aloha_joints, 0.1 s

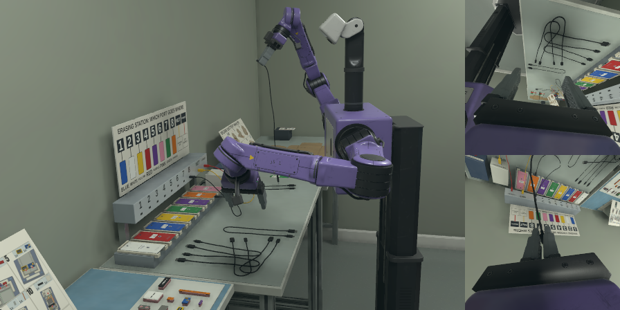R joints 156 70 92 99 -7 -145 80, 359 -336 599, 58 19 -79, -31 95 0, 11. L joints 153 89 34 110 -16 -110 -44, 398 330 240, -12 -56 -82, 98 -21 0, 84. Torso joints 829. Base. Camera 316 1574 691, 9 -97 -24, -100 -8 -5
[2.666, 1.554, 0.599, 1.918, -0.287, -1.922, -0.768, 0.89, 2.719, 1.230, 1.602, 1.726, -0.124, -2.526, 1.389, 0.11, 0.829, 0.000, 0.000, 0.000]

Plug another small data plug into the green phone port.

[2.666, 1.552, 0.599, 1.918, -0.287, -1.921, -0.768, 0.89, 2.732, 1.212, 1.596, 1.702, -0.118, -2.537, 1.395, 0.00, 0.829, 0.000, 0.000, 0.000]
